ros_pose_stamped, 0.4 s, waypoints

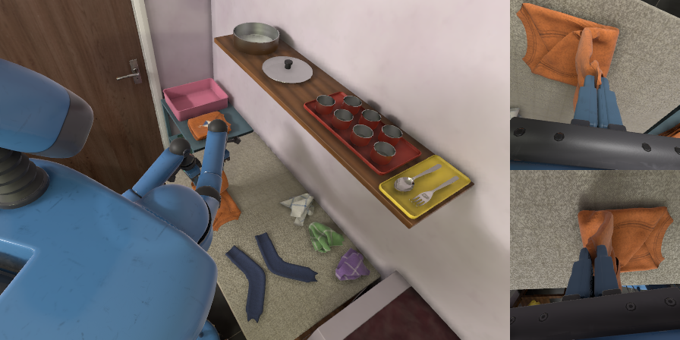R 663 -100 168, -2 -1 -100, -59 -81 2, 8. L 562 -31 168, 15 -13 -98, 59 81 -2, 5. Base. Camera -162 -392 1147, 66 10 -75, 24 -97 7
right_pose: {position: {x: 0.6625, y: -0.1001, z: 0.1682}, orientation: {x: 0.951, y: -0.308, z: -0.008, w: 0.007}}
right_gripper: {position: 0.0079}
left_pose: {position: {x: 0.5618, y: -0.0312, z: 0.1681}, orientation: {x: 0.306, y: 0.947, z: -0.040, w: 0.093}}
left_gripper: {position: 0.0049}
base: {forward: 0.0000, left: 0.0000, turn_left: 0.000}

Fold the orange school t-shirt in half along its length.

right_pose: {position: {x: 0.6869, y: -0.0654, z: 0.1684}, orientation: {x: 0.951, y: -0.307, z: -0.001, w: 0.026}}
right_gripper: {position: 0.0084}
left_pose: {position: {x: 0.5885, y: 0.0048, z: 0.1681}, orientation: {x: 0.304, y: 0.947, z: -0.054, w: 0.086}}
left_gripper: {position: 0.0019}
base: {forward: -0.0001, left: -0.0001, turn_left: 0.000}
